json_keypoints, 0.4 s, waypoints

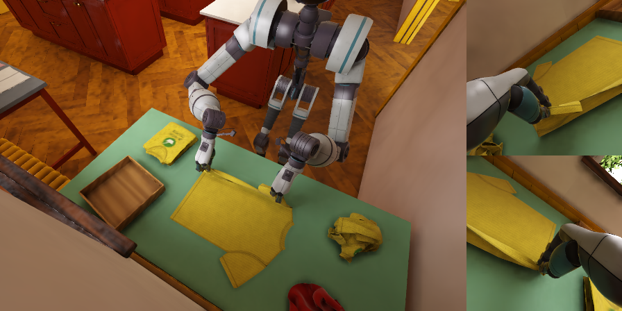R 674 -169 54, 0 0 -100, 100 1 0, 0, tips 20 48 154, 30 59 154, 5 62 154. L 667 180 114, 0 0 -100, -100 -1 0, 0, tips 21 -47 153, 32 -62 155, 5 -59 152. Base. Camera 1123 200 974, -51 -26 -82, -49 87 2
{"right": {"points": [673.5, -169.2, 174.2, 664.0, -168.9, 54.1, 684.0, -168.8, 54.2], "thumb": [19.7, 47.5, 153.7], "index": [30.0, 58.8, 153.6], "middle": [5.5, 62.2, 153.7]}, "left": {"points": [666.3, 179.9, 234.2, 656.9, 180.2, 114.2, 676.9, 180.3, 114.3], "thumb": [20.5, -46.6, 153.2], "index": [32.2, -61.9, 154.7], "middle": [5.0, -59.5, 152.5]}, "base": [0.0, 0.0, 0.000]}

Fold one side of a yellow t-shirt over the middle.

{"right": {"points": [676.2, -169.3, 174.2, 666.7, -169.0, 54.1, 686.7, -168.9, 54.2], "thumb": [24.8, 80.2, 139.7], "index": [28.1, 40.8, 145.0], "middle": [6.9, 53.0, 148.9]}, "left": {"points": [675.0, 179.9, 233.9, 665.4, 180.1, 113.9, 685.4, 180.3, 114.0], "thumb": [25.2, -77.6, 140.2], "index": [28.4, -41.9, 145.3], "middle": [6.1, -54.0, 149.6]}, "base": [0.0, 0.2, 0.000]}
